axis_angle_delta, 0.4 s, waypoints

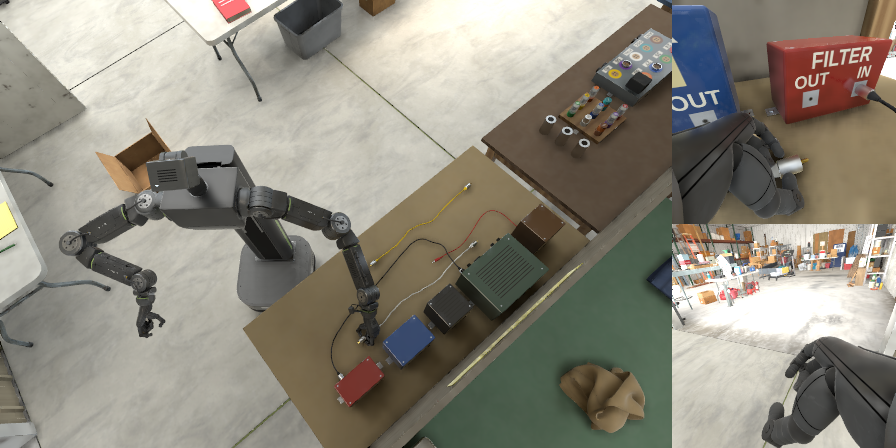R 502 -199 219, 51 50 -70, 70 -71 0, 20, tips 13 17 90, 14 62 92, 5 37 62, -8 33 56, -18 33 50. L 498 554 7, 39 -47 -79, -77 -63 0, 12, tips 14 -22 90, 14 -56 91, 5 -37 62, -8 -34 56, -18 -33 50. Base. Camera 740 626 1674, -41 -10 -91, -2 99 -10

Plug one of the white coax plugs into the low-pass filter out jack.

right position: 0.0 0.0 0.0; gripper: 2.0; thumb: 0.0 -0.1 0.0; index: 0.0 0.0 0.0; middle: 0.0 -0.1 -0.1; ring: 0.0 0.0 0.0; little: 0.0 0.0 -0.2
left position: 0.2 -0.2 -0.4; rotation: -0.73 -0.01 0.68 0.7; gripper: 1.5; thumb: 0.0 0.2 0.0; index: 0.0 -0.1 -0.1; middle: 0.0 0.0 0.0; ring: 0.0 0.0 0.0; little: 0.0 0.0 0.0
base: 0.0 0.0 0.0
